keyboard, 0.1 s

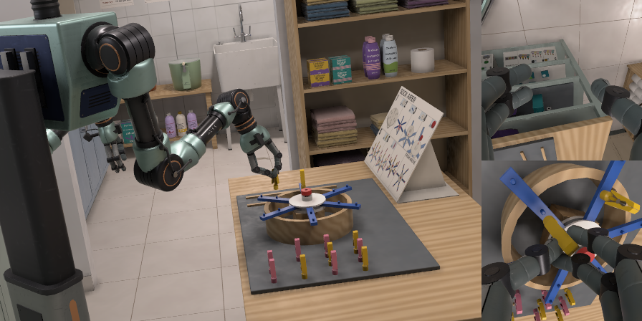R 21 616 1805, 38 92 2, 83 -35 43, 0, tips 0 -7 143, 12 12 147, -12 -3 141. L -464 614 2075, 16 97 19, 4 -20 98, 54, tips 0 36 145, 12 -35 147, -12 -35 146. Base. Camera 789, -4 30 95, 99 12 0

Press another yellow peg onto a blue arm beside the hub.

-
